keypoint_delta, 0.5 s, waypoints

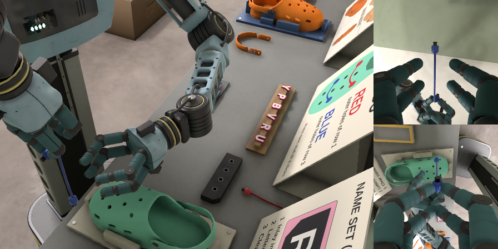R -189 404 385, 13 97 21, -85 0 52, 6, tips 19 -8 129, 19 14 131, -19 4 130, -19 -5 130. L -152 521 415, -77 5 -64, 64 1 -77, 35, tips 18 26 131, 19 -25 131, -19 -25 131, -19 25 131. Base. Camera 718, 0 69 72, 100 0 0

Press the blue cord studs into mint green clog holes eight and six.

R500500500495499502504500496t500520489i500464477m500469476r500531477 L454507481514500494526500466t500492500i500507500m500508500r500491500 B500500500
